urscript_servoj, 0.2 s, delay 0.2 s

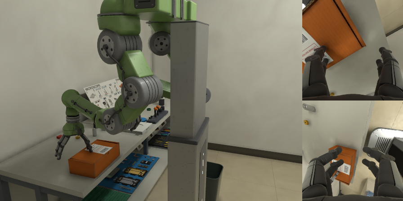R joints -26 -56 22 144 138 112 -20, 249 -143 156, 33 5 -94, -93 -14 -34, 50, tips 19 -33 146, 18 33 147, -18 33 147, -18 -33 147. L joints -19 -34 67 69 133 125 31, 403 102 89, 4 5 -100, 55 83 6, 126, tips 18 74 147, 18 -73 147, -18 -74 146, -18 74 147. Torso joints 748. Base. Camera -317 909 596, 36 -90 -25, -93 -37 -2
servoj([-0.4615, -0.9717, 0.3807, 2.5182, 2.4004, 1.9513, -0.3488]) # right
rq_move(153) # right
set_thumb([0.019, -0.033, 0.146]) # right
set_index([0.018, 0.033, 0.147]) # right
set_middle([-0.018, 0.033, 0.147]) # right
set_ring([-0.018, -0.033, 0.147]) # right
servoj([-0.3291, -0.6014, 1.1670, 1.2118, 2.3141, 2.1894, 0.5375]) # left
rq_move(0) # left
set_thumb([0.018, 0.074, 0.147]) # left
set_index([0.018, -0.073, 0.147]) # left
set_middle([-0.018, -0.074, 0.146]) # left
set_ring([-0.018, 0.074, 0.147]) # left
set_torso([0.748])
set_base([0.000, 0.000, 0.0000])

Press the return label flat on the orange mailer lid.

servoj([-0.4646, -0.9729, 0.3811, 2.5197, 2.3987, 1.9525, -0.3468]) # right
servoj([-0.3290, -0.6097, 1.1780, 1.2153, 2.2963, 2.1978, 0.5320]) # left
set_thumb([0.018, 0.075, 0.147]) # left
set_index([0.018, -0.071, 0.147]) # left
set_middle([-0.018, -0.066, 0.149]) # left
set_base([0.000, 0.000, 0.0001])
